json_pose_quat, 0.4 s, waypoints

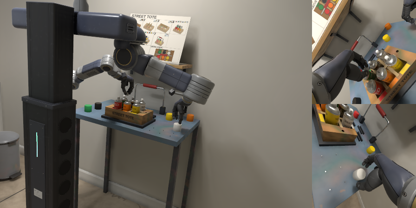R 453 -320 69, 0 0 -100, 76 65 0, 60, tips 15 9 124, 24 84 125, 6 84 126, -10 40 66, -22 39 60. L 426 -2 166, 31 11 -95, -91 33 -26, 7, tips 14 -36 124, 24 -57 125, 6 -58 126, -10 -43 56, -22 -41 51. Base. Camera -727 -706 460, 88 39 -25, 43 -90 11
{"right": {"position": [0.453, -0.320, 0.069], "rotation": [0.002, -0.418, -0.908, -0.001], "gripper": 0.060, "thumb": [0.015, 0.009, 0.124], "index": [0.024, 0.084, 0.125], "middle": [0.006, 0.084, 0.126], "ring": [-0.010, 0.040, 0.066], "little": [-0.022, 0.039, 0.060]}, "left": {"position": [0.426, -0.002, 0.166], "rotation": [0.159, -0.575, 0.801, -0.046], "gripper": 0.007, "thumb": [0.014, -0.036, 0.124], "index": [0.024, -0.057, 0.125], "middle": [0.006, -0.058, 0.126], "ring": [-0.010, -0.043, 0.056], "little": [-0.022, -0.041, 0.051]}, "base": [0.000, 0.000, 0.000]}

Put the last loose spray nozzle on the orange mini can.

{"right": {"index": [0.024, 0.085, 0.126], "middle": [0.006, 0.085, 0.126]}, "left": {"position": [0.406, -0.021, 0.149], "rotation": [0.160, -0.578, 0.799, -0.045], "gripper": 0.000, "thumb": [0.014, -0.048, 0.120], "index": [0.023, -0.052, 0.123], "middle": [0.006, -0.052, 0.123], "little": [-0.022, -0.042, 0.051]}}
